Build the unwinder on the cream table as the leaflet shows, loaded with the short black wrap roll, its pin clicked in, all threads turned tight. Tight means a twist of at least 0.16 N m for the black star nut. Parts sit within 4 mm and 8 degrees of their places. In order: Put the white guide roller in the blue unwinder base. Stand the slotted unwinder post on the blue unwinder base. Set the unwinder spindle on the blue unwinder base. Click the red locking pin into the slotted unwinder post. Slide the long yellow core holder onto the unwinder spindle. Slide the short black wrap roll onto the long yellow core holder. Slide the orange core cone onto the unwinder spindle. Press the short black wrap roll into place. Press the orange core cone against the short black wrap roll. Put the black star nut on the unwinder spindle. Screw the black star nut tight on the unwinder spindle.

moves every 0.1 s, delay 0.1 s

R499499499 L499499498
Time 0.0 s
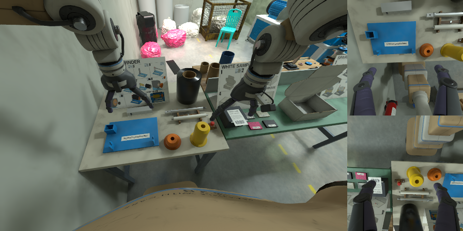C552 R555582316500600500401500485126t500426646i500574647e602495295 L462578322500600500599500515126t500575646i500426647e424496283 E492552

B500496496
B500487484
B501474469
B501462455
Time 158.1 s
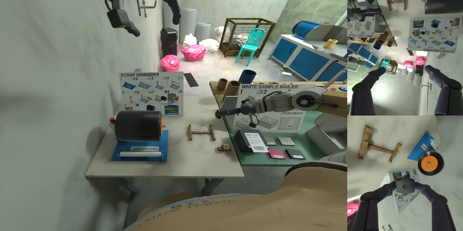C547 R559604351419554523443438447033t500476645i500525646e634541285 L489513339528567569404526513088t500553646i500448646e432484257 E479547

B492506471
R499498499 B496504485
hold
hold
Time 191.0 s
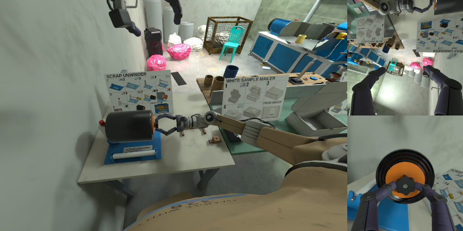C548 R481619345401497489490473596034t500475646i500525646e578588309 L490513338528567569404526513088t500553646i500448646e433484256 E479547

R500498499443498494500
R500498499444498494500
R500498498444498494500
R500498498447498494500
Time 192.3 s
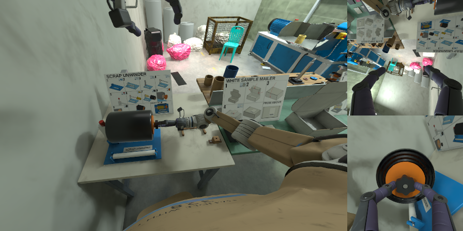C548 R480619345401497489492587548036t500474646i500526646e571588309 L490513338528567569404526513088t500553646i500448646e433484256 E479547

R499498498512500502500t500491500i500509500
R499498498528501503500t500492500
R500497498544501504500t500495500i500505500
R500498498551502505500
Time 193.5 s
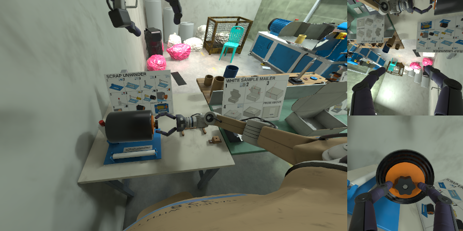C548 R480618345401497489493436577055t500464646i500536646e579587310 L490513338528567569404526513088t500553646i500448646e433484256 E479547

R500499499553501506500
R500498499552501505500
R499498499553502506500
R500499498553502506500
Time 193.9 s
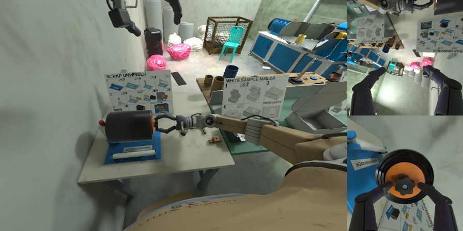C548 R480618345401497488502400509055t500464646i500536646e580585311 L490513338528567569404526513088t500553646i500448646e433484256 E479547

R499498498554502506500
R500498499553502505500
R499498498553502506500e495494506
R499498499553501506500
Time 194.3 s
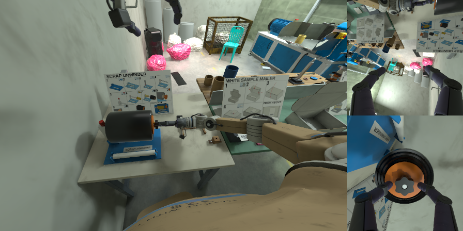C548 R480618345401497489509423437055t500464646i500536646e581583312 L490513338528567569404526513088t500553646i500448646e433484256 E479547

R499498498553501506500
R500498499553502506500
R500498498553502506500
R500498498552502506500
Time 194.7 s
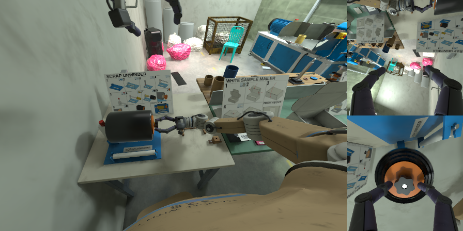C548 R480618345401497488512490401055t500464646i500536646e579581314 L490513338528567569404526513088t500553646i500448646e433484256 E479547

R499498498552502506500
R499499498553502506500
R499498499549502505500
R500498498531501503500
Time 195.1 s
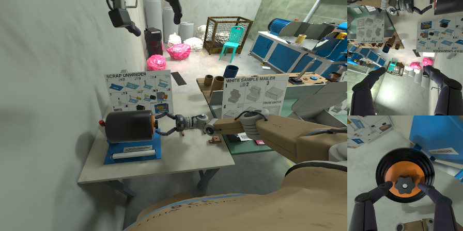C548 R480618345401497489507563422055t500464646i500536646e576580315 L490513338528567569404526513088t500553646i500448646e433484256 E479547

R500498498
hold
R499498498500500500500
hold
hold
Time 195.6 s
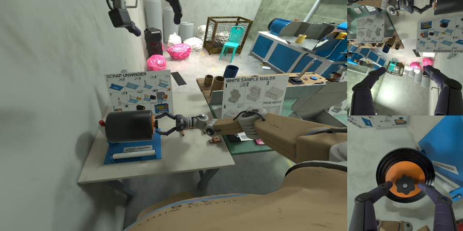C548 R480618345401497489504582443055t500464646i500536646e575580316 L490513338528567569404526513088t500553646i500448646e433484256 E479547

R499498499502500500500t500505500i500495500
R499498499504500500500
R500498498504500501500t500505500i500495500
R500498498t500505500i500495500
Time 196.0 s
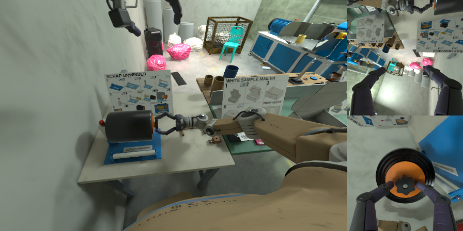C548 R480618345401497489504584445047t500468646i500532647e575580316 L490513338528567569404526513088t500553646i500448646e433484256 E479547

R500498498502500500500t500505500i500495500
R499498498502500500500t500505500i500495500
R499498499500500500500t500505500i500495500
R499498498494500499500t500501500i500499500
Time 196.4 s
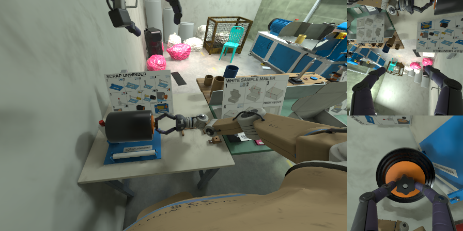C548 R480618345401497489503585448038t500473646i500528647e575580316 L490513338528567569404526513088t500553646i500448646e433484256 E479547

R500498498477500497500t500510497i500484495
R499498498459499495500t500520492i500470488
R499499498449498495500t500527488i500461481
R500499498448498495500t500526489i500463482
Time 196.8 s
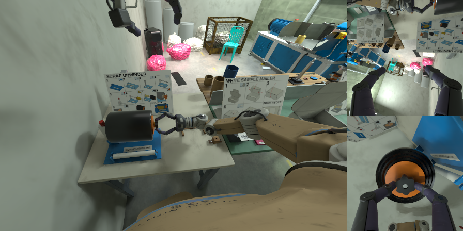C548 R480618345401497489507556418034t500475645i500526646e576580316 L490513338528567569404526513088t500553646i500448646e433484256 E479547

R500498498449498494500t500527489i500462482
R500498498449498494500
R500498498448499494500
R500499498448499494500
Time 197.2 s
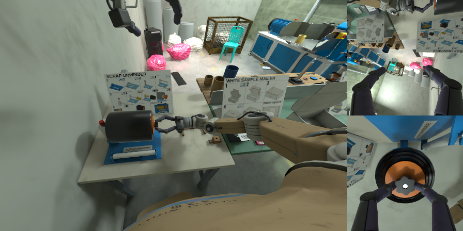C548 R480618345401496489512485402034t500475645i500525646e579582314 L490513338528567569404526513088t500553646i500448646e433484256 E479547

R500499498448498494500
R500498499449498494500
R500498499449498494500
R500498498448498494500
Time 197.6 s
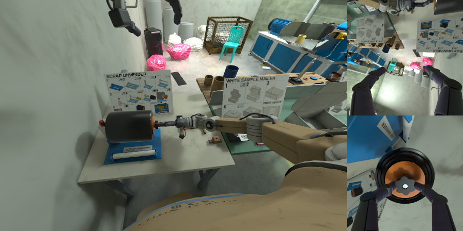C548 R480618345401497489509420440034t500475645i500525646e581583313 L490513338528567569404526513088t500553646i500448646e433484256 E479547

R500498498449499494500
R500498498448499494500
R500498499448498494500
R500498499449498495500
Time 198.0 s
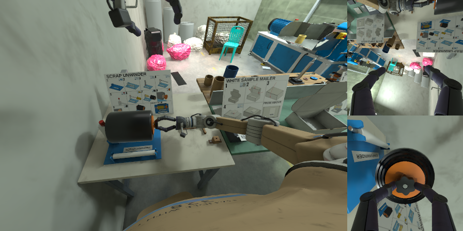C548 R480618345401497489502401511034t500475645i500525646e581585311 L490513338528567569404526513088t500553646i500448646e433484256 E479547

R500498499448499494500e496501500
R500498499449499494500
R500498499448498494500
R500498498448498495500
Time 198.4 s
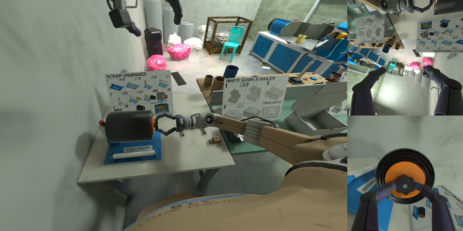C548 R480619345401497489494435576034t500475645i500525646e580586310 L490513338528567569404526513088t500553646i500448646e433484257 E479547

R500498498448498494500
R500497498452498495500
R500497499469499496500
hold
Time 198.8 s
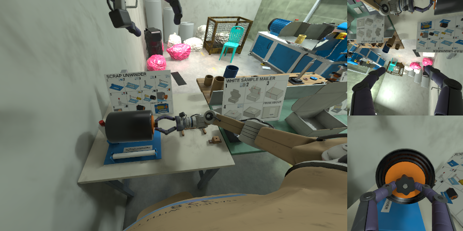C548 R480619345401497489489500599034t500475645i500525646e577588309 L490513338528567569404526513088t500553646i500448646e433484256 E479547

hold
hold
R501498498501500500500t500514496i500480494
R501498498502500501500t500501500i500499500
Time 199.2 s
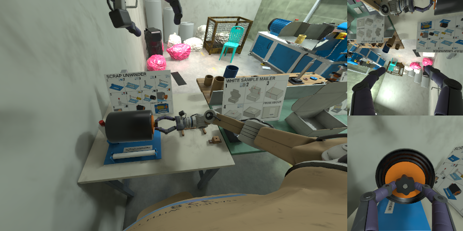C548 R480619345401497489489504599034t500475645i500525646e576588309 L490513338528567569404526513088t500553646i500448646e433484256 E479547

R501498498503500501500t500498500i500502500
R503498498503500500500t500496500i500504500
R512498499t500491500i500509500
R523497501500499500500t500490500i500509500
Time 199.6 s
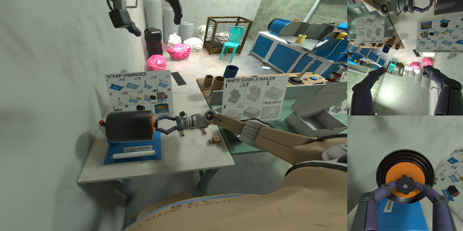C548 R481619345401497489489499599041t500471646i500529646e577588309 L490513338528567569404526513088t500553646i500448646e433484256 E479547

R528490500501496500500t500494500i500506500
R528480499501492498500
R524471498502490496500
R522465498504489494500
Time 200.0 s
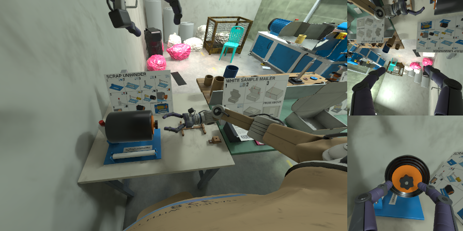C548 R493614346402499482482499598056t500463646i500536646e584584311 L490513338528567569404526513088t500553646i500448646e433484256 E479547

R519470498504490494500
R516477498502492495500
R509487498
hold
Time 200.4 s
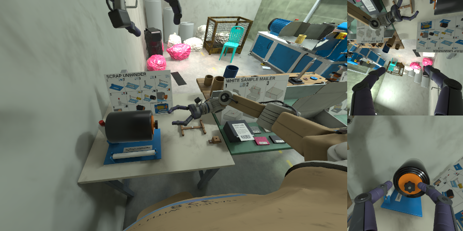C548 R500604346405507471471496596056t500464646i500536646e590573316 L490513338528567569404526513088t500553646i500448646e432484256 E479547

hold
hold
R499498498501500500500
hold
hold
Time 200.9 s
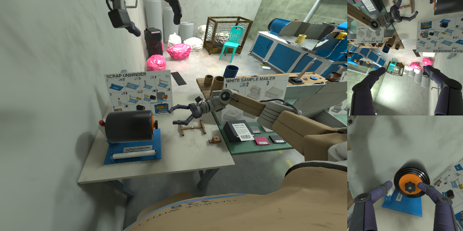C548 R501603346405508470470496595056t500464646i500536646e590572317 L490513338528567569404526513088t500553646i500448646e433484256 E479547

hold
hold
hold
hold
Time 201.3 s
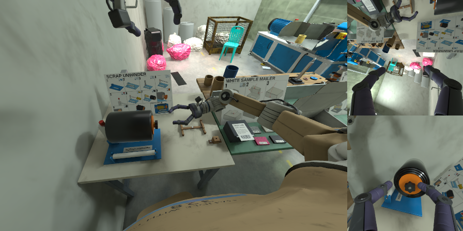C548 R501603346405508470470496595056t500464646i500536646e590572317 L490513338528567569404526513088t500553646i500448646e433484256 E479547

hold
hold
hold
hold
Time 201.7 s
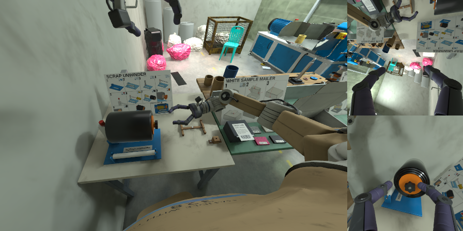C548 R501603346405508470470496595056t500464646i500536646e590572317 L490513338528567569404526513088t500553646i500448646e433484256 E479547

done
